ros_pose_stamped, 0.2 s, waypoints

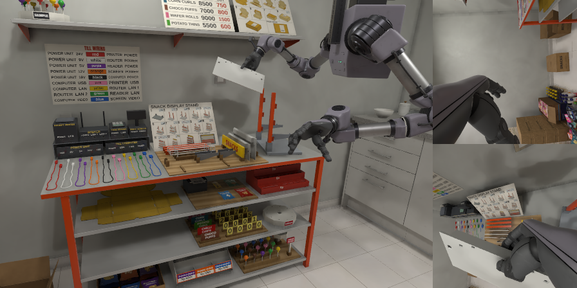R 500 -314 496, 42 83 -38, 35 -53 -77, 13, tips 14 32 124, 22 60 125, 5 61 125, -12 43 55, -28 40 51. L 236 436 275, 6 86 -51, -97 -6 -21, 96, tips 15 12 123, 26 -105 124, 5 -106 125, -16 -106 122, -40 -102 103. Base. Camera 417 1299 555, 12 -95 -29, -99 -14 2
right_pose: {position: {x: 0.5003, y: -0.3135, z: 0.4959}, orientation: {x: -0.830, y: -0.047, z: -0.278, w: 0.482}}
right_gripper: {position: 0.0133}
right_thumb: {thumb_x: 0.0144, thumb_y: 0.0324, thumb_z: 0.1239}
right_index: {index_x: 0.0216, index_y: 0.0605, index_z: 0.1254}
right_middle: {middle_x: 0.0050, middle_y: 0.0609, middle_z: 0.1248}
right_ring: {ring_x: -0.0118, ring_y: 0.0432, ring_z: 0.0554}
right_little: {little_x: -0.0278, little_y: 0.0404, little_z: 0.0508}
left_pose: {position: {x: 0.2364, y: 0.4356, z: 0.2753}, orientation: {x: -0.670, y: 0.555, z: 0.290, w: 0.400}}
left_gripper: {position: 0.0960}
left_thumb: {thumb_x: 0.0151, thumb_y: 0.0120, thumb_z: 0.1231}
left_index: {index_x: 0.0259, index_y: -0.1054, index_z: 0.1244}
left_middle: {middle_x: 0.0050, middle_y: -0.1062, middle_z: 0.1253}
left_ring: {ring_x: -0.0161, ring_y: -0.1063, ring_z: 0.1217}
left_little: {little_x: -0.0397, little_y: -0.1020, little_z: 0.1032}
base: {forward: 0.0000, left: 0.0000, turn_left: 0.000}

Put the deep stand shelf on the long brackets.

right_pose: {position: {x: 0.5001, y: -0.3134, z: 0.4959}, orientation: {x: -0.829, y: -0.046, z: -0.278, w: 0.483}}
right_gripper: {position: 0.0000}
right_thumb: {thumb_x: 0.0216, thumb_y: 0.0750, thumb_z: 0.0995}
right_index: {index_x: 0.0196, index_y: 0.0355, index_z: 0.1134}
right_middle: {middle_x: 0.0050, middle_y: 0.0390, middle_z: 0.1130}
right_ring: {ring_x: -0.0117, ring_y: 0.0433, ring_z: 0.0553}
right_little: {little_x: -0.0274, little_y: 0.0395, little_z: 0.0516}
left_pose: {position: {x: 0.2353, y: 0.4360, z: 0.2745}, orientation: {x: -0.670, y: 0.557, z: 0.288, w: 0.398}}
base: {forward: -0.0404, left: 0.0035, turn_left: -0.150}
